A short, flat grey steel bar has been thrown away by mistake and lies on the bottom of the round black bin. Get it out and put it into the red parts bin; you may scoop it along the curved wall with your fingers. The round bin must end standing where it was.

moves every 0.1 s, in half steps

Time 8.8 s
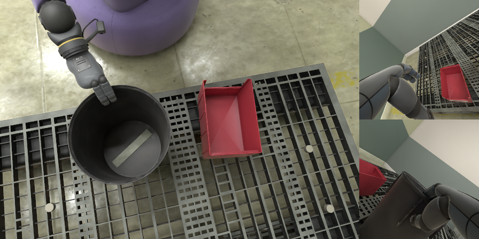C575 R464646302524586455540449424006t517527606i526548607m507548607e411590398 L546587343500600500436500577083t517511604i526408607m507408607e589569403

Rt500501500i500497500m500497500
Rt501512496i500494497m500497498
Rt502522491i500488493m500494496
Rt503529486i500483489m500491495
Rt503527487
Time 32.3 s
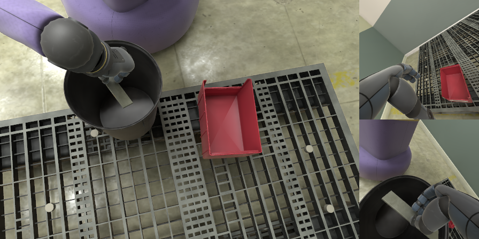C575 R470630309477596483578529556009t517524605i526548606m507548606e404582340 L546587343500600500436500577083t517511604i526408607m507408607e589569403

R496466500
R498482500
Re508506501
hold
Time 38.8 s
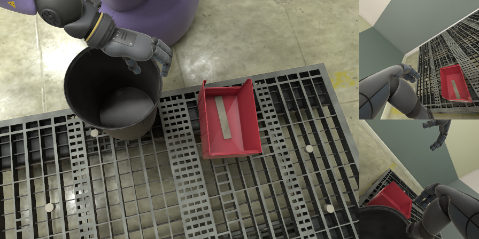C575 R490622310528592473595469490048t517508605i526572606m507572606e390567340 L546587343500600500436500577083t517511604i526408607m507408607e589569403

R418488500507504491500
R417494504507504491500
R415498506507506491500
R411504510509506491500
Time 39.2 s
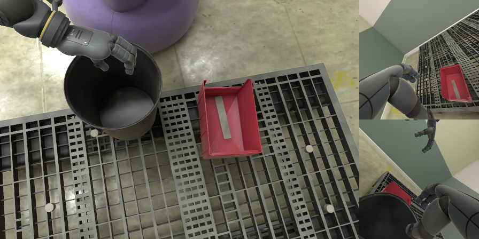C575 R473620311534591478591462485048t517508605i526572606m507572606e379551344 L546587343500600500436500577083t517511604i526408607m507408607e589569403

R402514515511506489500
R400520517511504487500e480454520
R402522517509504487500e486470519
R414522518509504489500
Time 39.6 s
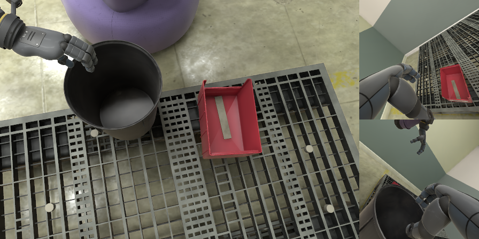C575 R452625314542589484587455479048t517508605i526572606m507572606e374540348 L546587343500600500436500577083t517511604i526408607m507408607e589569403

R430518516507504491500
R449512511505504492500
R467506509504502496500
R481502506502500498500
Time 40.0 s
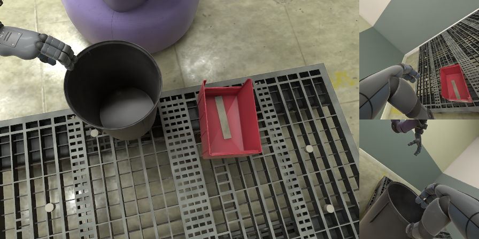C575 R442628316546588487584452476048t517508605i526572606m507572606e374538350 L546587343500600500436500577083t517511604i526408607m507408607e589569404

hold
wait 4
R502496500
hold
hold
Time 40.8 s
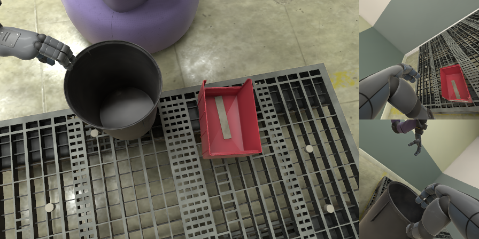C575 R442628316547587487584452476048t517508605i526572606m507572606e374538350 L546587343500600500436500577083t517511604i526408607m507408607e589569404

hold
R502504502
R504514502500500498500
R506528501
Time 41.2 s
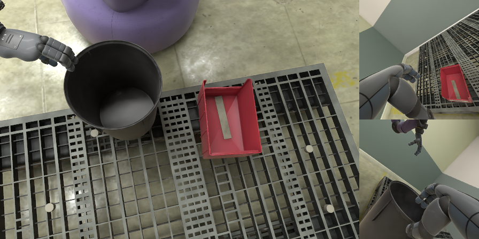C575 R442631316547587487584451476048t517508605i526572606m507572606e374540350 L546587343500600500436500577083t517511604i526408607m507408607e589569404

R506540501498500496500t500506500i500494500m500494500
R508548503498500496500i500489500m500489500
R510552503t500506500i500495500m500495500
R510544501500500498500t500504500i500495500m500495500
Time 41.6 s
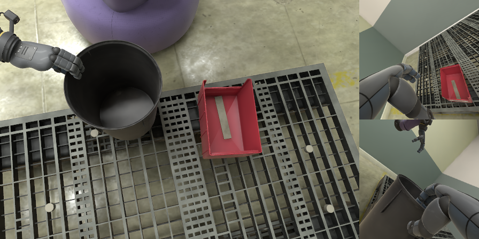C575 R444642316549586486582449476035t517514605i526564606m507564606e377551350 L546587343500600500436500577083t517511604i526408607m507408607e589569404

R508534501t500504500i500495500m500495500
R506522501i500495500m500495500
R502510500t500504500i500495500m500495500
R500502500t500504500i500495500m500495500
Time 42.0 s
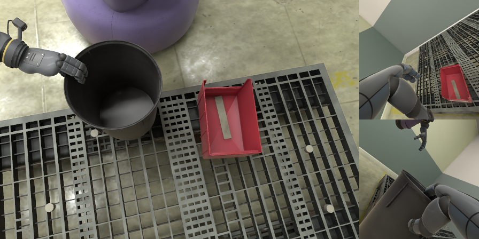C575 R445646315549586486582449476026t517518605i526559606m507559606e380557350 L546587343500600500436500577083t517511604i526408607m507408607e589569404

Rt500504500i500495500m500495500
Rt500504500i500495500m500495500
R500496502t500504500i500495500m500495500
Rt500504500i500495500m500495500
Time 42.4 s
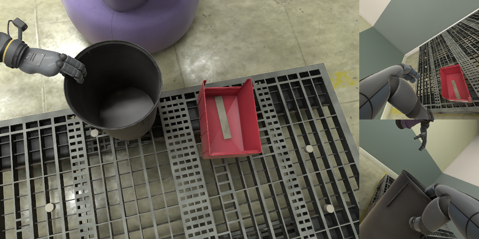C575 R445646315549586486582449476015t517522605i526553606m507553606e380557350 L546587343500600500436500577083t517511604i526408607m507408607e589569404

Rt500504500i500495500m500495500
Rt500504500i500495500m500495500
Rt500504500i500495500m500495500
Rt500505500i500495500m500495500
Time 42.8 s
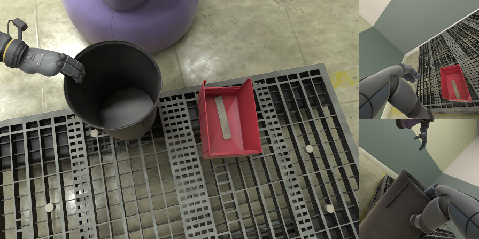C575 R445646315549586486582449476005t517527606i526547607m507547607e380557350 L546587343500600500436500577083t517511604i526408607m507408607e589569404

Rt499505500i500501500
Rt499505500i500502500
Rt500505499i500495498m500497499
Rt502515494i500487493m500492496
Rt503524489i500481489m500488494
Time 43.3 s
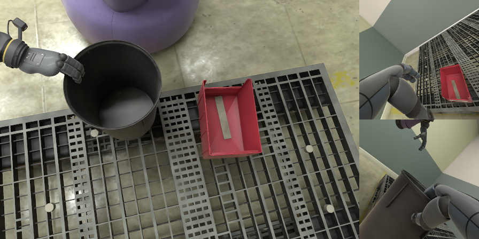C575 R445646315549586486582449476000t517531605i526545606m507545606e380557350 L546587343500600500436500577083t517511604i526408607m507408607e589569404

Rt503526487i500481488m500489494
Rt503526487i500480488m500488494
Re503498488
Re504492476
R500496502e507490469
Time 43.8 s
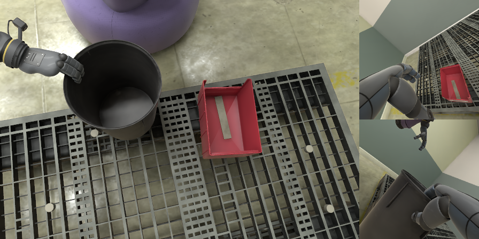C575 R445646315549586486582449475000t517532605i526544607m507545607e380556348 L546587343500600500436500577083t517511604i526408607m507408607e589569404

Re509492467
R500496502e509492469
Re509492471
R500496502500498500500e511492471
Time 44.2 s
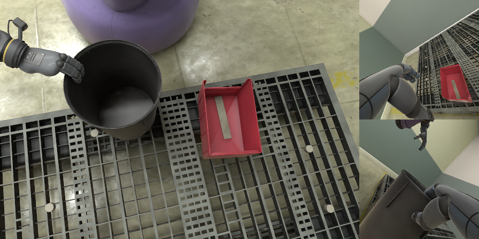C575 R445646315549586485582449475000t517532605i526544607m507544607e381554341 L546587343500600500436500577083t517511604i526408607m507408607e589569403

Re513494469
R500496502e510496477
R500492502498500498500e505494486
R500486502498500496500
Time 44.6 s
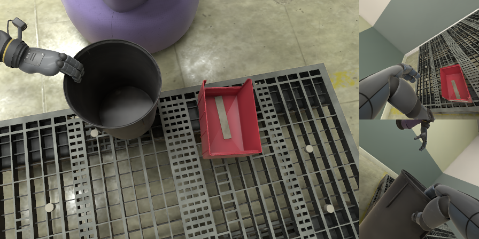C575 R444646315549586485582449476000t517531605i526544607m507544607e383552337 L546587343500600500436500577083t517511604i526408607m507408607e589569403

R502480500499502494500
R504476502499506494500
R508474503499512494500
R514472503497520494500
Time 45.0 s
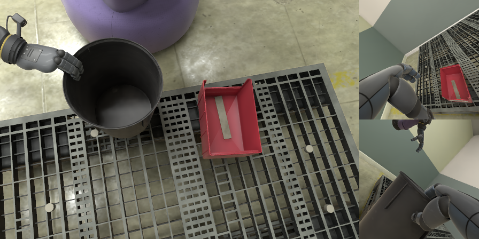C575 R445643315552584483579446472000t517531605i526544607m507544607e382550337 L546587343500600500436500577083t517511604i526408607m507408607e589569404

R520474504497526494500
R522480504498530496500
R524484502498534496500
R526484502498534498500
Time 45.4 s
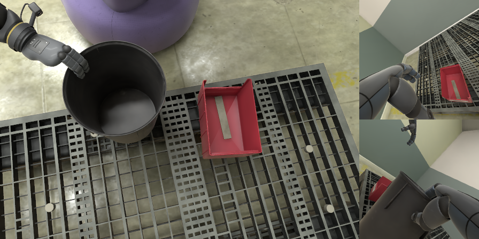C575 R450639315548583471570444456000t517531605i526544607m507544607e380551343 L546587343500600500436500577083t517511604i526408607m507408607e589569404

R528486503498534498500e491530553
R530486503498536498500e496538560
R530486503498536498500
R530486501498536498500
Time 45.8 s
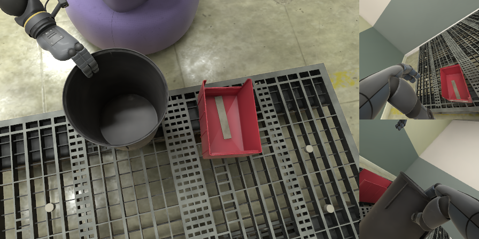C575 R455637315538583459556444439000t517531605i526544607m507544607e378558356 L546587343500600500436500577083t517511604i526408607m507408607e589568404

R532490497498534498500
R535492491496534498500
R537496487496536498500
R541498486498536498500
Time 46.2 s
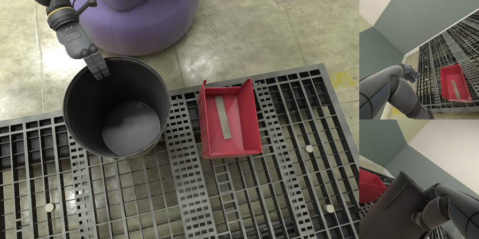C575 R462637313526582450537443426000t517531605i526544607m507544607e384571371 L546587343500600500436500577083t517511604i526408607m507408607e589569404

R542498484498534500500
R542500484498534500500
R542502484498534500500
R542500482496534500500
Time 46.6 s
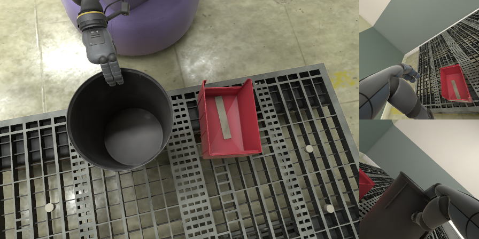C575 R470639309511583445516444419000t517531605i526544607m507544607e398585380 L546587343500600500436500577083t517511604i526408607m507408607e589569404

R540500482498534500500t504526488
R536502483498532500500
R529506489500526498500e568538502
R525508490502520498500
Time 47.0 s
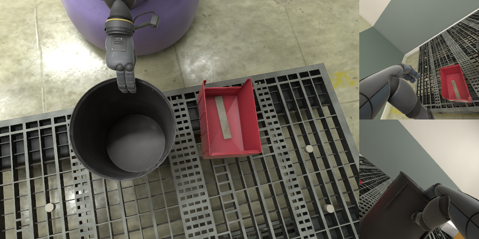C575 R477641306498583445497445417000t517531605i526544607m507544607e414596383 L546587343500600500436500577083t517511604i526408607m507408607e589569403

R517512494502512500500
R508512497502508500500e521510486
R502512498502504500500
R500510498502500500500t503520492i500485491m500491495
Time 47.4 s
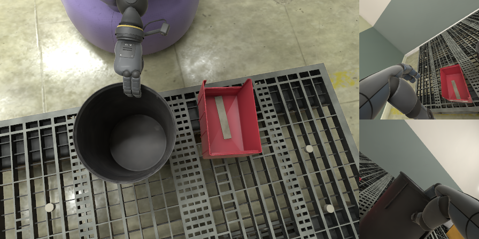C575 R479645305494585448491447415000t517531605i526544607m507544607e419598381 L546587343500600500436500577083t517511604i526408607m507408607e589569403

R500506500502500500500t501507498i500495498m500497499
R500502502t500499500i500501500m500501500
R500500502t500497500i500503500m500503500
Rt500495500i500505500m500505500
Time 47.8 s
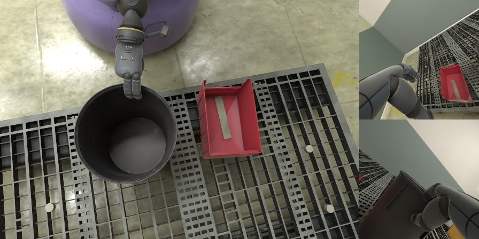C575 R479646305494586449490449415002t517529605i526546607m507546607e420598381 L546587343500600500436500577083t517511604i526408607m507408607e589569403

Rt500483500i500518499m500521500
Rt500471499i500525500m500523500
Rt500477499i500521499m500518499
Rt500490499i500513499m500513499
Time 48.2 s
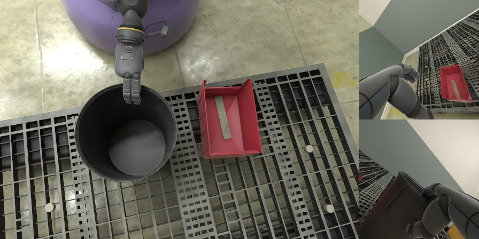C575 R479646305494586449491448415048t517505606i526568607m507568607e420598381 L546587343500600500436500577083t517511604i526408607m507408607e589569403

Rt500501500
hold
R498498502i500501500m500501500
hold
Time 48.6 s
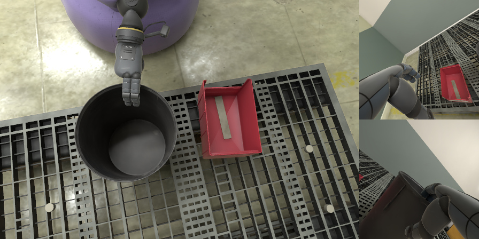C575 R479646305494586449491448415053t517506605i526574606m507574606e420598381 L546587343500600500436500577083t517511604i526408607m507408607e589569403

hold
hold
R498490500
R498478500
R498464502
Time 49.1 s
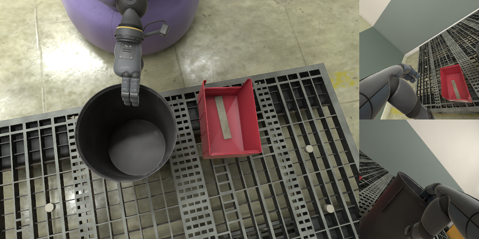C575 R479645305494586449491448415053t517506606i526574606m507574606e419598381 L546587343500600500436500577083t517511604i526408607m507408607e589569403

R500450502
R499436508
R501426516
R501424530
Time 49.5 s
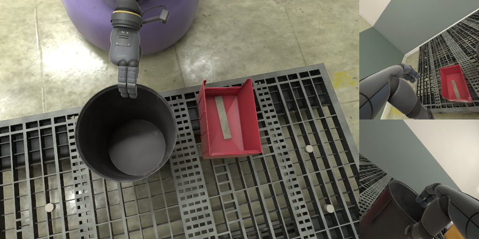C575 R479632306494586449491449415053t517506606i526574606m507574606e417597383 L546587343500600500436500577083t517511604i526408607m507408607e589569403

R504428543
R503438551
R504450549
R502466538
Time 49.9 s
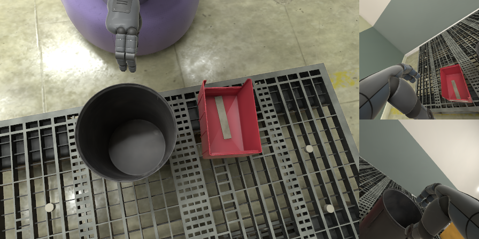C575 R480619316495586449491449415053t517506606i526574606m507574606e415595390 L546587343500600500436500577083t517511604i526408607m507408607e589569403

R502478526
R501488512
R500494504
hold
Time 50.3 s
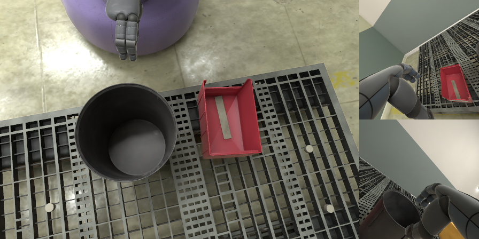C575 R481616320494586449491449415053t517506606i526574606m507574606e415594393 L546587343500600500436500577083t517511604i526408607m507408607e589569403

hold
hold
hold
hold
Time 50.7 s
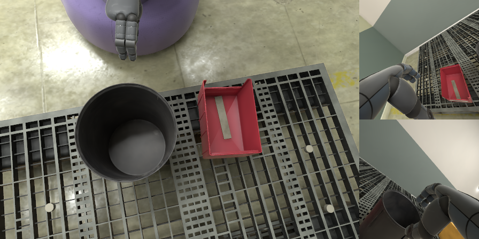C575 R481616320494586449491449415053t517506606i526574606m507574606e415594393 L546587343500600500436500577083t517511604i526408607m507408607e589569403

hold
hold
hold
hold
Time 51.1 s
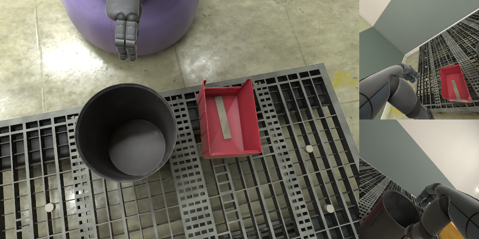C575 R481616320494586449491449415053t517506606i526574606m507574606e415594393 L546587343500600500436500577083t517511604i526408607m507408607e589569403

done
